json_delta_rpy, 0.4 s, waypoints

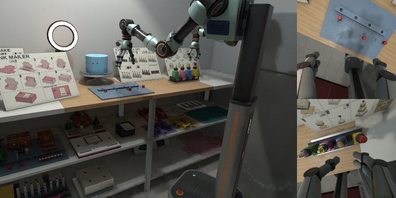R 452 -540 204, 0 0 -100, -56 -83 0, 31, tips 0 -25 145, 12 23 146, -12 24 147. L 589 195 220, 0 0 -100, 0 -100 0, 126, tips 0 75 145, 12 -74 147, -12 -74 147. Base. Camera -332 1269 466, 53 -78 -32, -81 -58 6

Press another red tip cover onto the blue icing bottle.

{"right": {"position": {"x": -0.3, "y": -1.0, "z": -0.9}, "rotation": {"roll": 0.2, "pitch": 0.0, "yaw": 0.0}, "thumb": {"thumb_x": 0.0, "thumb_y": -0.1, "thumb_z": 0.0}, "index": {"index_x": 0.0, "index_y": 0.1, "index_z": -0.1}, "middle": {"middle_x": 0.0, "middle_y": 0.1, "middle_z": -0.1}}, "left": {"position": {"x": -0.4, "y": -0.5, "z": 0.2}}, "base": {"forward": 8.1, "left": 8.0, "turn_left": 3.2}}
